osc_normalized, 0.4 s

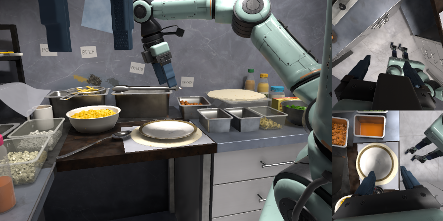R 421 -202 1108, -19 -25 -95, -81 59 1, 70. L 253 242 1224, 0 -1 -100, 0 -100 1, 94. Camera 8 468 1214, 51 -82 -25, -85 -53 -2

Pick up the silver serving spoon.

[0.347, 0.272, -0.231, -0.269, 0.101, 0.654, -0.40, -0.059, 0.272, -0.014, 0.000, 0.000, 0.000, -1.00]
